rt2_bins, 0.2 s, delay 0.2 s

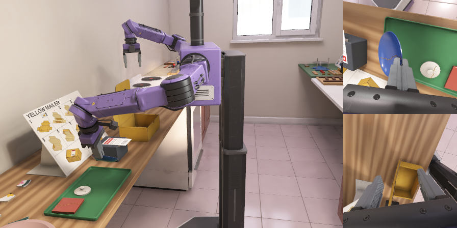R 409 -331 1192, 0 0 -100, -97 -23 0, 70. L 441 389 965, -6 -33 -94, 18 92 -34, 4. Base. Camera 110 1423 1439, 5 -95 -30, -100 -4 -5

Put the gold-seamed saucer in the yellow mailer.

0 128 128 128 128 128 128 65 128 123 137 128 128 128 255 128 128 128
